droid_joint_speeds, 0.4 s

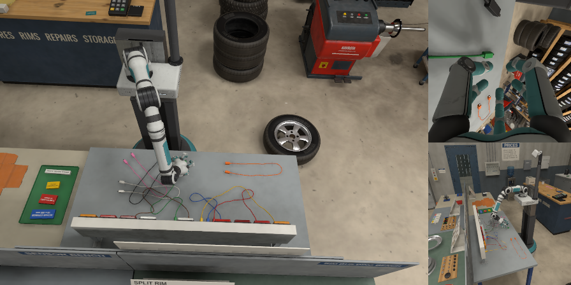R joints -21 74 76 -151 -75 55, 424 266 931, -73 22 -64, -33 71 62, 50, tips 0 -34 147, 31 -10 146, 20 27 146, -20 27 146, -31 -9 146. Torso joints 895. Base. Camera 1230 411 2393, -55 1 -84, -4 100 4

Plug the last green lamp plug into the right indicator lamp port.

[0.01, -0.01, 0.01, 0.00, 0.00, -0.01, 0.68, 0.000, 0.000, 0.000, 0.000, 0.000, 0.000, 0.000, 0.000, 0.000, 0.000, 0.000, 0.000, 0.000, 0.000, 0.000, 0.000, 0.000, 0.006, 0.000]
